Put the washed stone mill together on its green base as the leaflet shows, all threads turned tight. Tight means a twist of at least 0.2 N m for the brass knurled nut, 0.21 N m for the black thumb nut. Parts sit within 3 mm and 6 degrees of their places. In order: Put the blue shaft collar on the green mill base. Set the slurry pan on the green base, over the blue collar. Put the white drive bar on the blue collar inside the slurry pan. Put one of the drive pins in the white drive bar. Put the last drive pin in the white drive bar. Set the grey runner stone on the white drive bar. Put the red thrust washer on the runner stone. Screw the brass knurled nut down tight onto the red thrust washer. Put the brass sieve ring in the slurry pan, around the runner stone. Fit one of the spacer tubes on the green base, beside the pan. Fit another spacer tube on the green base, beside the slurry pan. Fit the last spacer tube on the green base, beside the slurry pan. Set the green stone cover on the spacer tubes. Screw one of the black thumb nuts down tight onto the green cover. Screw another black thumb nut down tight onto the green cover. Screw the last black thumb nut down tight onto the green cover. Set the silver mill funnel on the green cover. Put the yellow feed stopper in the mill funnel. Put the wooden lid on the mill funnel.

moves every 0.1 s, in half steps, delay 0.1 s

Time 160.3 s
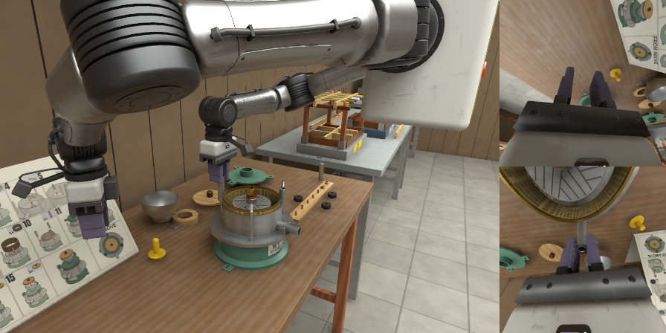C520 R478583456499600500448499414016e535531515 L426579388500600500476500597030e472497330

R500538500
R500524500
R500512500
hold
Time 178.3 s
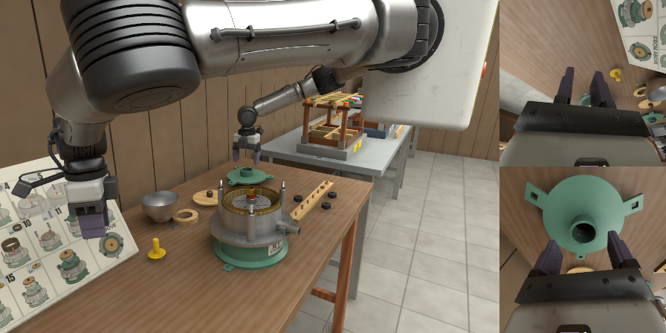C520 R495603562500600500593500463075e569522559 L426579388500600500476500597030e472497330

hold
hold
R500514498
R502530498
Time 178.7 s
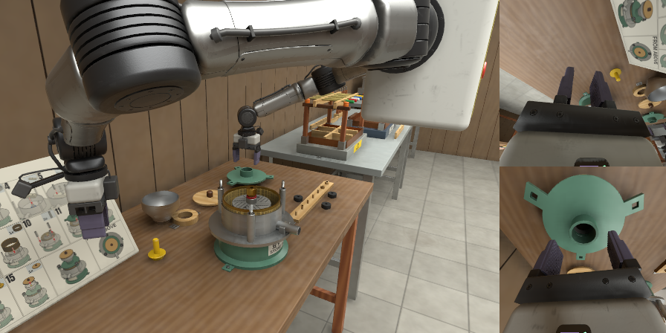C520 R495605562500600500593500463075e569523559 L426579388500600500476500597030e472497330

R501540496
R502540498500500500460
R500538500500500500460
R500530500500500500460
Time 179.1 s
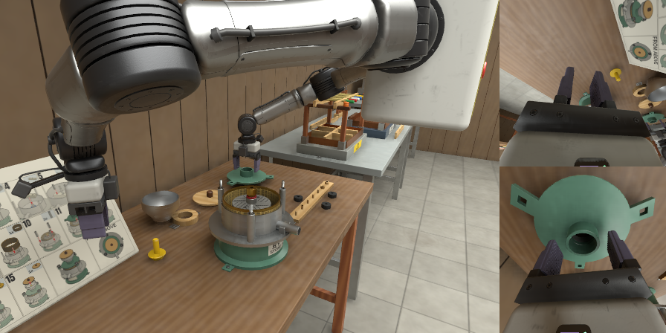C520 R496613561500600500593500463075e567528555 L426579388500600500476500597030e472497330

R500518500
R500506502502500500460
R500500500502500500460
R500498500500500500460
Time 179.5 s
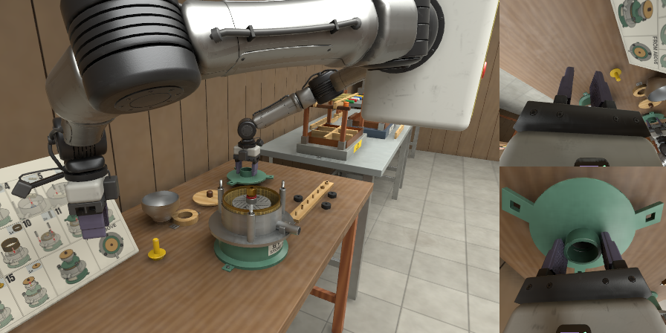C520 R496615561500600500593500463054e566529554 L426579388500600500476500597030e472497330

R500500498500500500490
R500500500500500500490
R500500498500500500490
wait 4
R500482500
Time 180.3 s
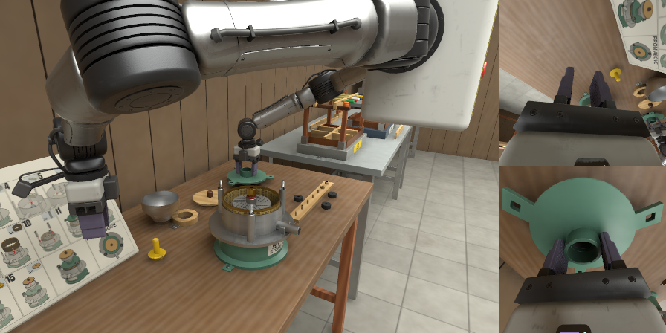C520 R496616561500600500593500463054e566529554 L426579388500600500476500597030e472497330

R500460498e508472519
R496428493e514454530
R496402482500496500500e517446535
R498396460498492500500e519444533
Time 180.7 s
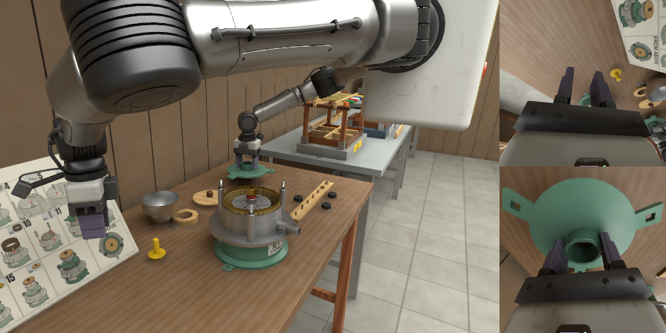C520 R496603559500600500593500464054e569521559 L426579388500600500476500597030e472497330

R502402438498490502500e514446528
R502414422500488500500
R503422414500488500500
R501432406500486500500
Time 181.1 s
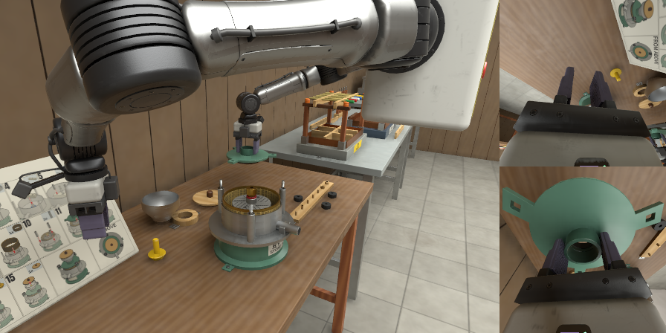C520 R497585543500600500596500472054e571512563 L426579388500600500476500597030e472497330

R500440400500484500500
R500448394500484500500
R500454392498484500500
R502460391498482500500e459486478
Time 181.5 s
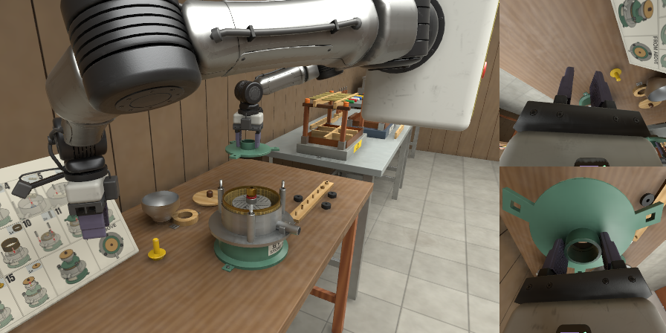C520 R497575521500600500598500483054e566509561 L426579388500600500476500597030e472497330

R504464389500482500500e451488471
R501468387500482500500e446492464
R501472387500484500500e445496460
R504476389500484500500e444498454
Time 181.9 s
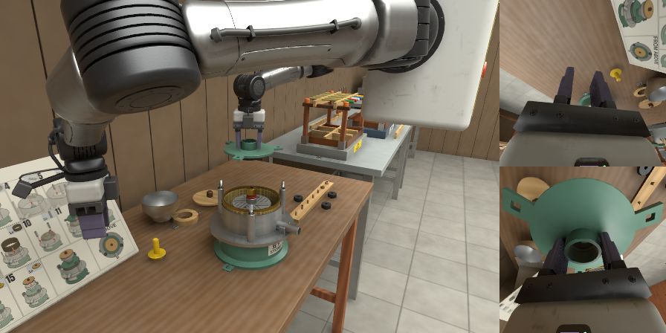C520 R498569497500600500600500495054e555507554 L426579388500600500476500597030e472497330

R504480389500482500500e442500449
R503484387498482500500e441500443
R503486387498482500500e439502433
R504490389500482500500e442506428
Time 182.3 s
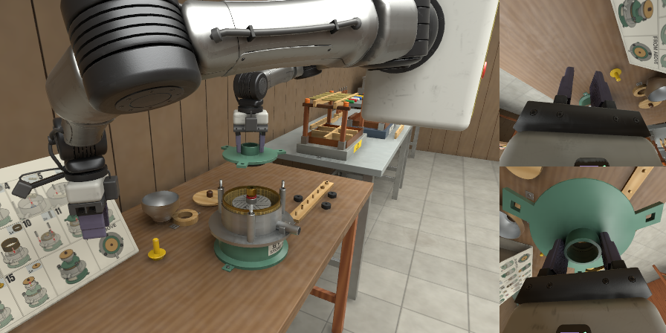C520 R499566473500600500600500508054e542508542 L426579388500600500476500597030e472497330

R503494387500482500500e443506420
R502500389500484500500e448508419
R503504397500486500500e455508419
R502510422500488500500
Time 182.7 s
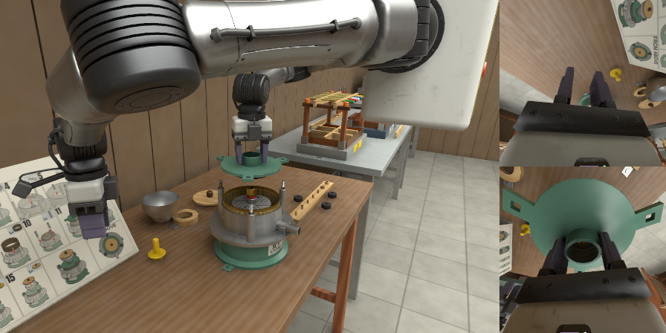C520 R500567450500600501598500521054e531510524 L426579388500600500476500597030e472497330

R502514449500492500500
R499518478
R499518494
R500514502
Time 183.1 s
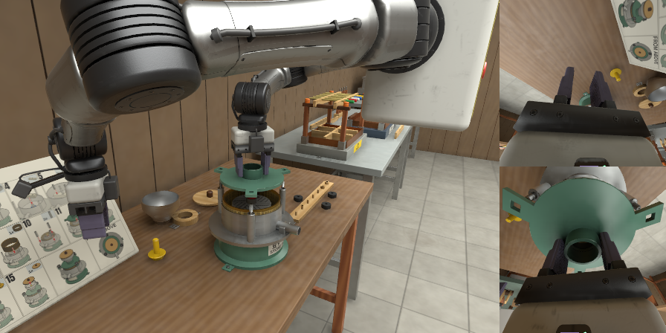C520 R500571443500600501597500524054e529513518 L426579388500600500476500597030e472497330

R500506502
R498502500
hold
hold
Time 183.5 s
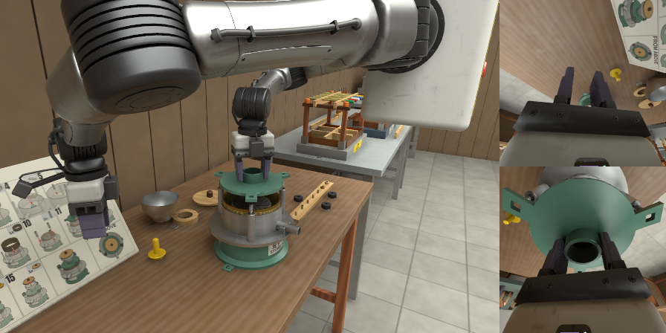C520 R500573443500600501597500524054e529514518 L426579388500600500476500597030e472497330

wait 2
R498500502500498500500
R498504502
R500506500
R500506500
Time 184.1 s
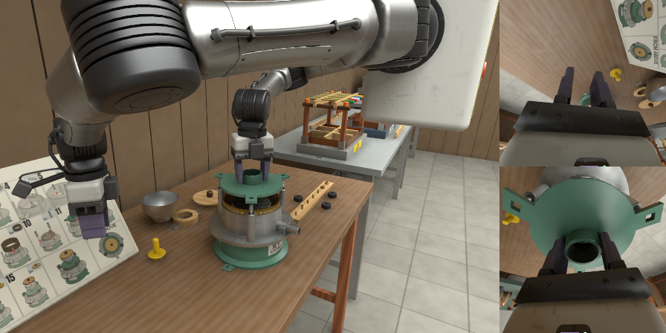C520 R500574443500600501597500525054e529515518 L426579388500600500476500597030e472497330

R500506500
R498506500
hold
hold
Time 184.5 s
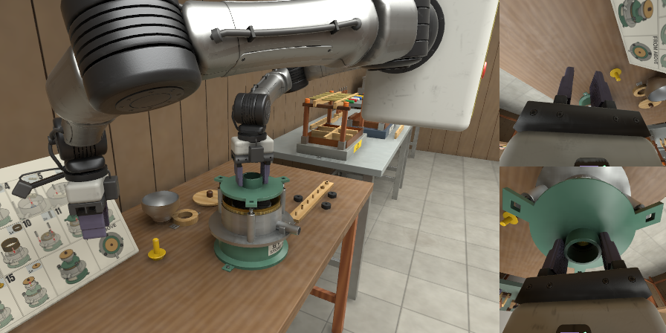C520 R500576443500600501597500525054e529516518 L426579388500600500476500597030e472497330

R500496500
hold
R500498500
R498506500
R498516500
R500520500
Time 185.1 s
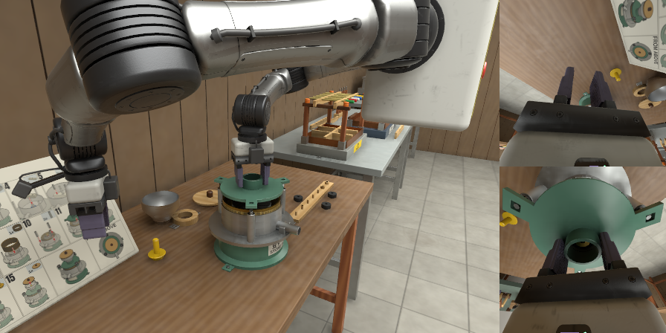C520 R500578443500600501597500525054e530517517 L426579388500600500476500597030e472497330

R500516500
R500506500
hold
hold
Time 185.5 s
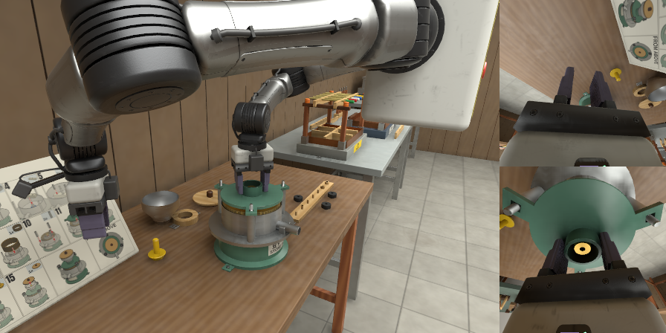C520 R500582443500600500597500525054e530519517 L426579388500600500476500597030e472497330

R498500500500500500512
hold
hold
hold
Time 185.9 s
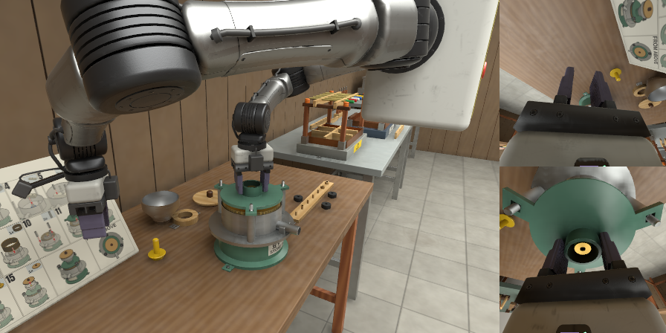C520 R500582443500600500597500525054e530519517 L426579388500600500476500597030e472497330

hold
hold
hold
hold
R500484500
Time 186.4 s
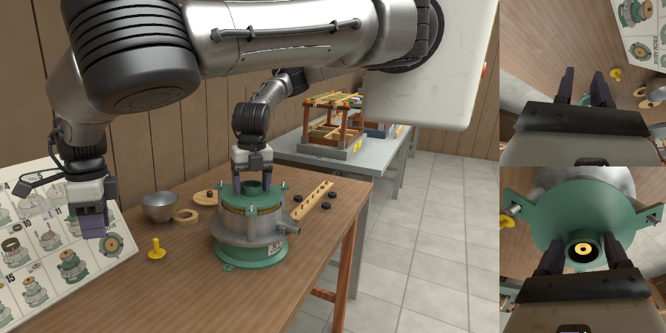C520 R499582443500600500597500525066e530519517 L426579388500600500476500597030e472497330

R502468500500500500485
R502458502
R505460505500498500500
R523468522500492500500
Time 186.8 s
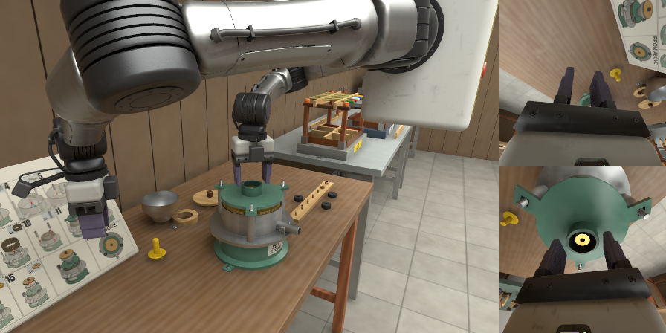C520 R500574444500600500597500525053e529515519 L426579388500600500476500597030e472497330

R543480540500484500500
R563492558500478500500
R573500567500474500500e540484575
R578506572500472498500
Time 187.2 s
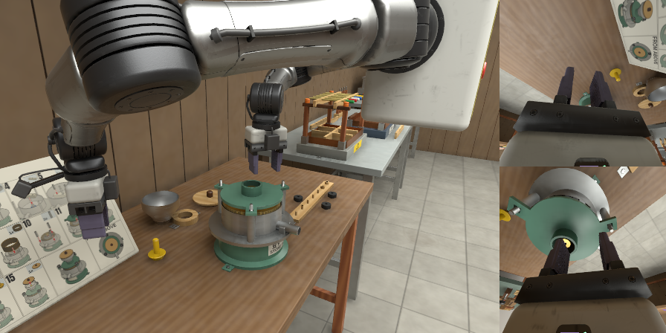C520 R512571455499600500592501539051e536511532 L426579388500600500476500597030e472497330

R580512573500470498500
R580518571500472500500
R578522572500472500500
R576528570502472498500
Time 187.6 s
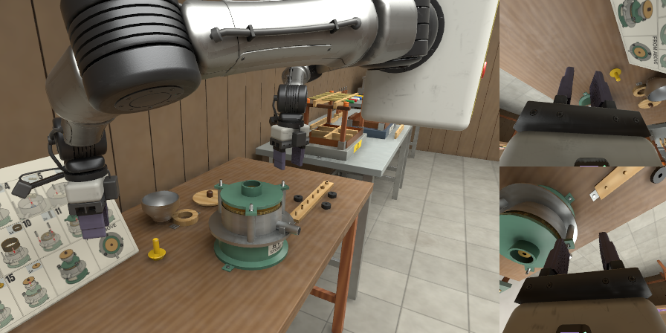C520 R529575470499600500581501558051e548510548 L426579388500600500476500597030e472497330

R575530568502474498500
R575536568500474500500
R573542567500474500500
R571550565500474500500
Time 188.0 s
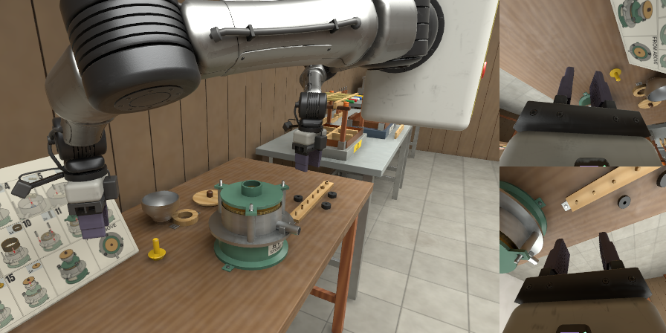C520 R545582485499600500568500573051e565511560 L426579388500600500476500597030e472497330

R568556562500476500500
R560566555500478498500e582524530
R553576548500482498500e584540521
R540584537500486500500e582558510
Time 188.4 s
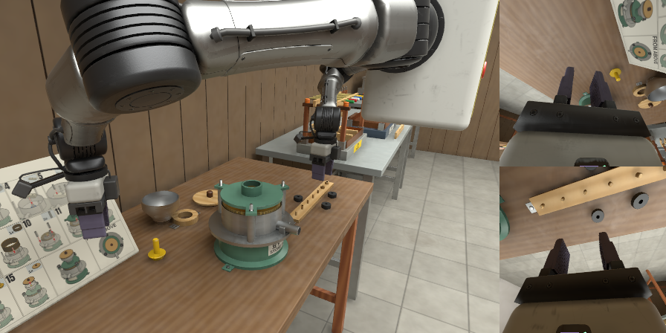C520 R558597497500600499555501583051e583516567 L426579388500600500476500597030e472497330

R530582526502490500500e559554500
R517560515502494500500e527534494
R503536505e507518494
R498520502e499510496
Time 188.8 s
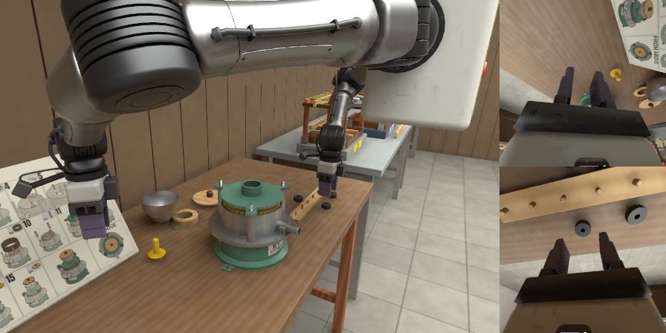C520 R563610501500600500551500586051e591525567 L426579388500600500476500597030e472497330

R500510500e498504498
R502504500
R500504500
hold
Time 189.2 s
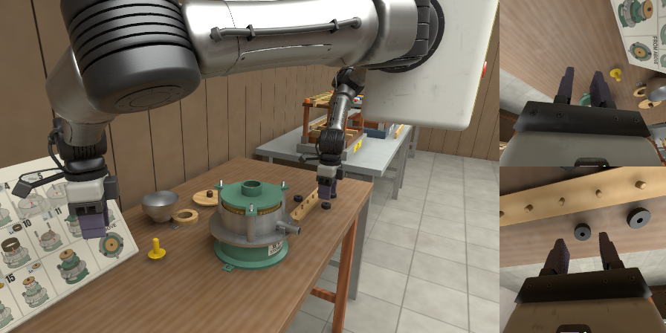C520 R563612501500600500551500586051e591525566 L426579388500600500476500597030e472497330

hold
hold
R500510500
R500524500
R500534500
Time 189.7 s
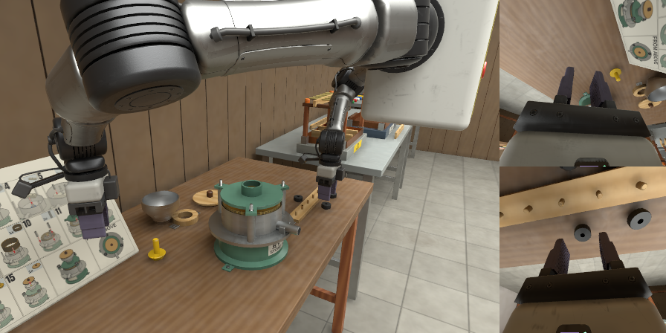C520 R563613501500600500551500586051e590527566 L426579388500600500476500597030e472497330

R498536500500500500460
R500534500500500500460
R500528500500500500460
hold
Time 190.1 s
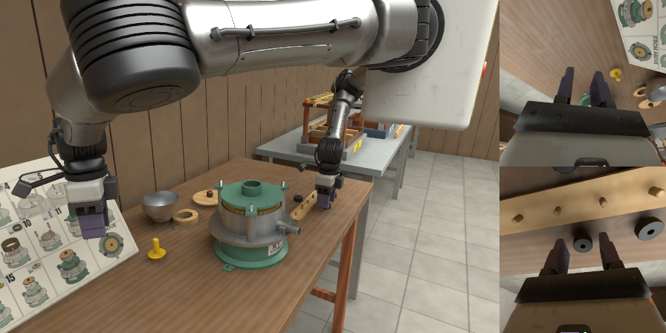C520 R563621501500600500551500586051e590531564 L426579388500600500476500597030e472497330

R500504500
hold
R500500500500500502460
R500500500500500502464
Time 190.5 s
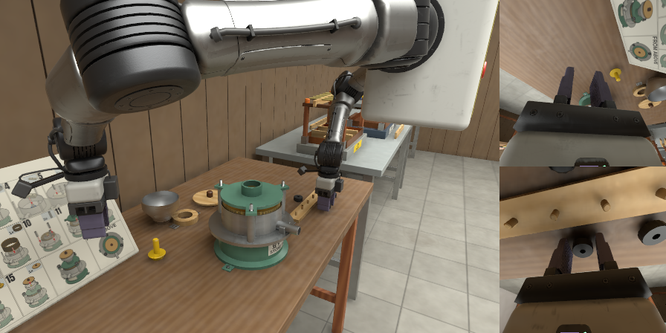C520 R563622501500600500551500586032e590531563 L426579388500600500476500597030e472497330

hold
hold
hold
R498484500
R498464498500498500500
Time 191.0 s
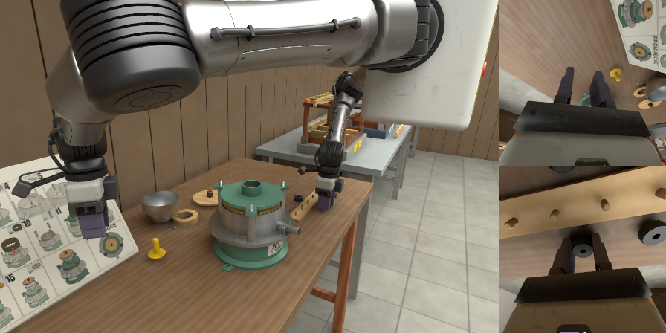C520 R563622501500600500551500586031e590530564 L426579388500600500476500597030e472497330

R492440491500492500500
R484424481500484498500
R469416468500474498500
R458416456500466500500
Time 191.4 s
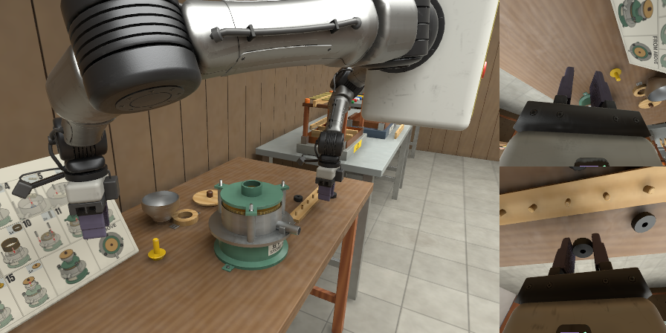C520 R560608498500600500544500590031e585523565 L426579388500600500476500597030e472497330

R452422447500458500500
R449428441500454500500
R444436438500450500500
R440440435500446500500
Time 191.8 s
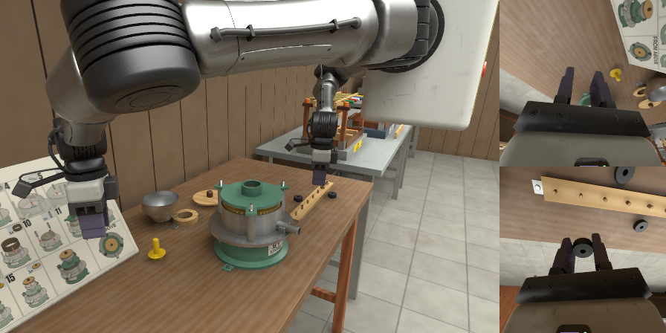C520 R550591486500600500513500599031e565514559 L426579388500600500476500597030e472497330

R437446431500444500500
R436450429500444500500
R436456427500444500500
R434460428498442500500
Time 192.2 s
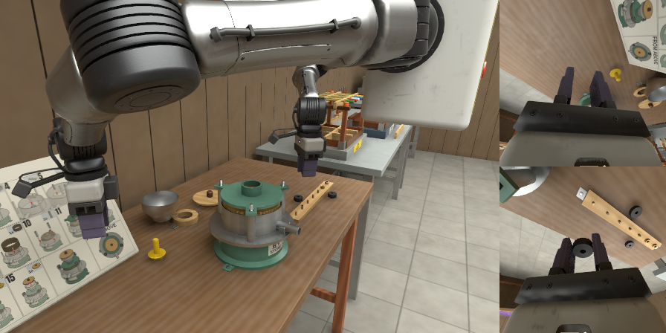C520 R536580472500600500471499596031e544504545 L426579388500600500476500597030e472497330

R436470429498444500500
R442478436500448500500
R458490454500462500500
R476500472498478500500
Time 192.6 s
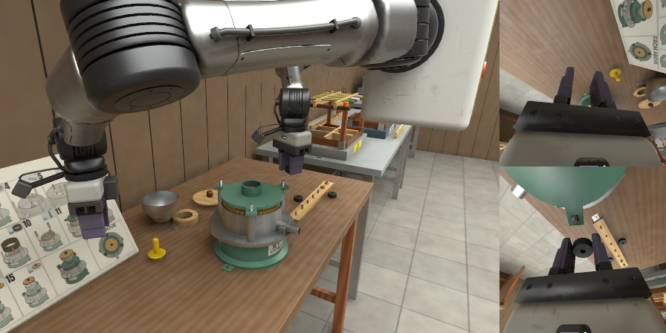C520 R523574457500600500436500577031e533498532 L426579388500600500476500597030e472497330

R489504488498488500500
R495506495
R498506498
hold
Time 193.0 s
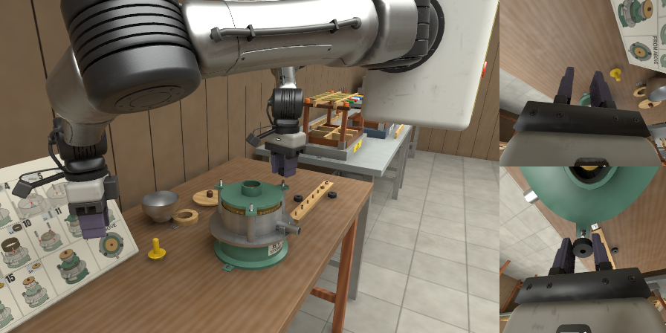C520 R521575455500600499431500572031e532499530 L426579388500600500476500597030e472497330

hold
hold
hold
R500506498
R498510498
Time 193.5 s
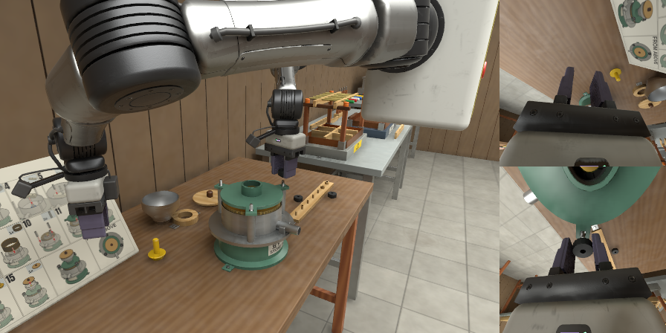C520 R521576454500600499431500572031e532499530 L426579388500600500476500597030e472497330

R498512498
R500510500
R500510500
R500510500
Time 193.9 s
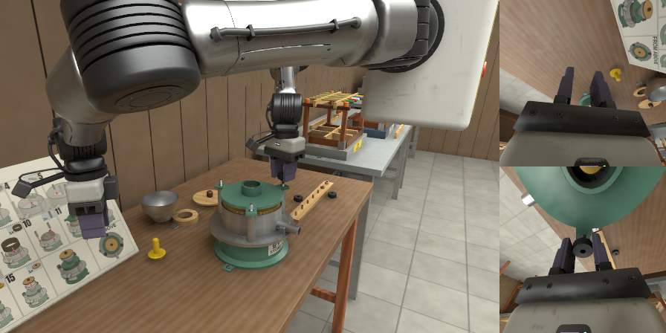C520 R521578454500600499431500572031e532501529 L426579388500600500476500597030e472497330

R500508500502498500500
hold
R500500500500500500500
hold
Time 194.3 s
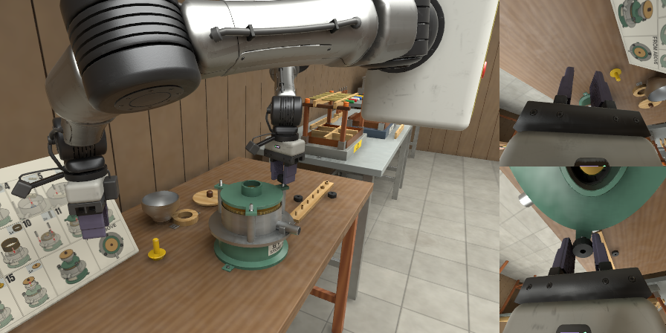C520 R520579454500600500430500572031e532501529 L426579388500600500476500597030e472497330

hold
R500504500
R500508500
R500510500
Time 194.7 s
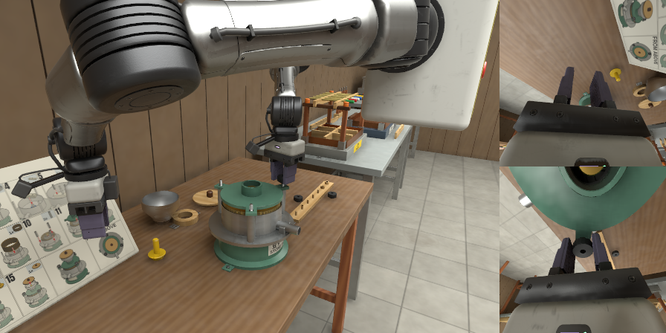C520 R520580454500600500430500572031e532502529 L426579388500600500476500597030e472497330

R500510500
hold
hold
R500506500500528500500
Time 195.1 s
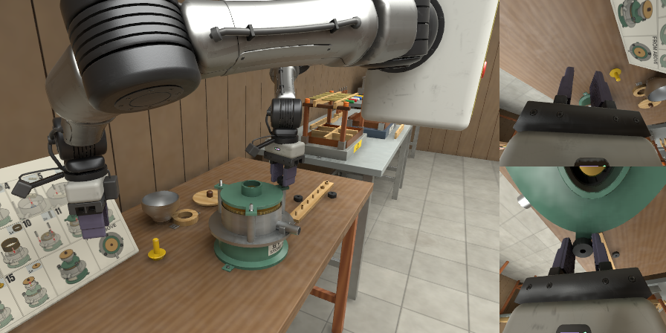C520 R520581454500600500430500572031e532502529 L426579388500600500476500597030e472497330

R500504500500558500500
R500504500500586500500
R500504500500608500500
R500504500500618500500
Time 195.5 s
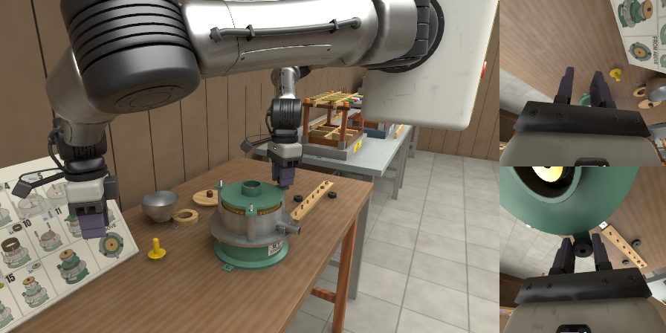C520 R520581454500600500481500598031e534508531 L426579388500600500476500597030e472497330

R500504500500620500500
R500504500500620500500
R500504500500620500500
R500504500500620500500
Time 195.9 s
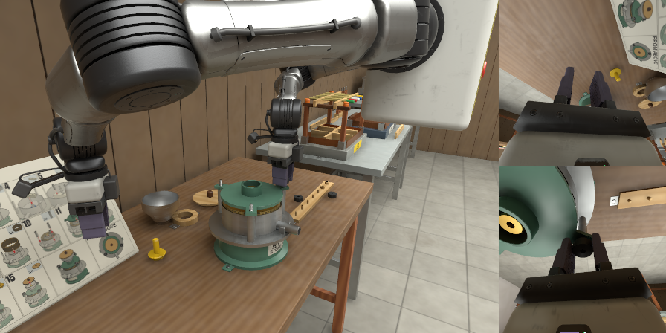C520 R520581455500600500563500577031e538518533 L426579388500600500476500597030e472497330

R500504500500620500500
R500504500500620500500
R500504500500620500500e520544498
R500502498500620500500
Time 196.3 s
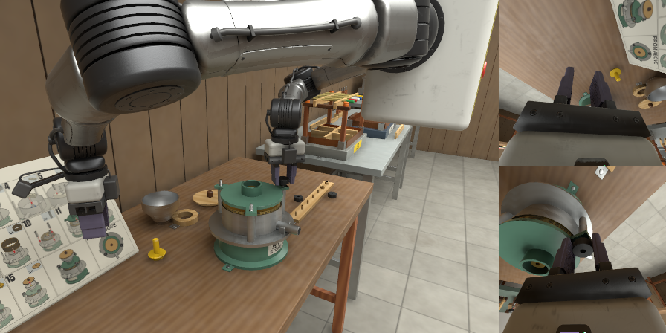C520 R521581455500600500600500501031e543527533 L426579388500600500476500597030e472497330

R500502498500620500500
R500502498498620502500
R500502498498620502500
R500502498498620502500
